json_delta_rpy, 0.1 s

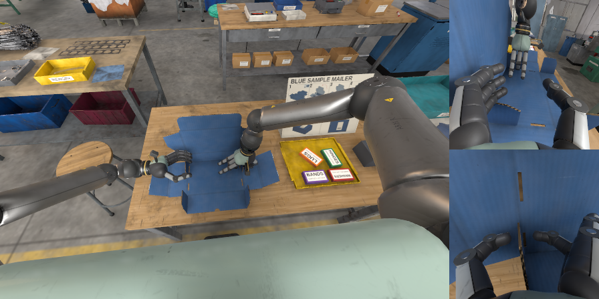R 476 -119 791, 0 10 -99, 0 99 10, 33, tips 0 -30 129, 23 98 133, 0 21 131, -23 98 133. L 458 111 886, 0 -100 -10, -100 0 7, 65, tips 0 43 145, 23 -41 147, 0 -41 147, -23 -37 144. Base. Head -6 56. Camera 124 -6 1486, 56 -6 -83, -10 -99 0

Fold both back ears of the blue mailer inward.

{"right": {"grip": 0.28}}
